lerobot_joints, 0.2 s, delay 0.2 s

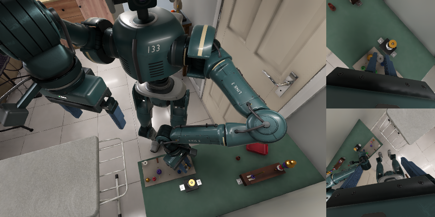R joints 136 5 -104 71 -44 97 -117, 416 25 1321, 0 0 -100, 0 -100 0, 110. L joints 84 42 -115 122 54 -95 -27, 376 244 929, 22 45 -86, 91 -42 1, 21. Torso joints 486. Base. Camera 538 243 1609, -52 -22 -82, -29 96 -8
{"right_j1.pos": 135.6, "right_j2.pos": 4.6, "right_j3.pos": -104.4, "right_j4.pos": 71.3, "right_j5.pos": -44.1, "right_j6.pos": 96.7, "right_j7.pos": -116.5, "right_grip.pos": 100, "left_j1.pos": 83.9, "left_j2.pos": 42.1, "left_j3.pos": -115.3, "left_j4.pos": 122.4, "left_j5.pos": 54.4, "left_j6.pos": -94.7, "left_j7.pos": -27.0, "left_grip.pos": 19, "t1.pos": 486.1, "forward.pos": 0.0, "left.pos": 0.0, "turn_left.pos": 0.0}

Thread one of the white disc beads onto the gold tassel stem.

{"right_j1.pos": 135.7, "right_j2.pos": 4.5, "right_j3.pos": -104.3, "right_j4.pos": 71.0, "right_j5.pos": -44.1, "right_j6.pos": 96.9, "right_j7.pos": -116.6, "right_grip.pos": 100, "left_j1.pos": 93.5, "left_j2.pos": 66.8, "left_j3.pos": -123.7, "left_j4.pos": 135.4, "left_j5.pos": 43.7, "left_j6.pos": -87.3, "left_j7.pos": -48.5, "left_grip.pos": 0, "t1.pos": 484.4, "forward.pos": 0.0, "left.pos": 0.0, "turn_left.pos": 0.0}
